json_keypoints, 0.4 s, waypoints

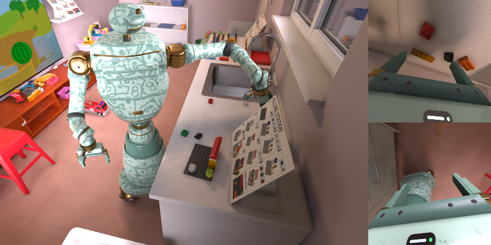R 362 -241 335, 0 0 -100, 0 -100 0, 110. L 348 676 514, 19 31 -93, -94 32 -9, 110. Base. Camera 1136 41 1196, -75 17 -64, 22 98 1
{"right": {"points": [361.9, -241.4, 454.7, 361.9, -176.3, 334.7, 361.9, -306.3, 334.6]}, "left": {"points": [325.1, 639.1, 626.1, 286.9, 696.6, 508.4, 409.5, 655.6, 520.1]}, "base": [0.0, 0.0, 0.000]}

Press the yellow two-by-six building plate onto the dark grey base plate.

{"right": {"points": [361.9, -241.4, 454.6, 361.9, -176.3, 334.6, 361.8, -306.3, 334.5]}, "left": {"points": [373.1, 699.3, 600.0, 346.5, 777.9, 491.6, 456.8, 709.5, 492.7]}, "base": [-0.1, 0.1, 0.000]}
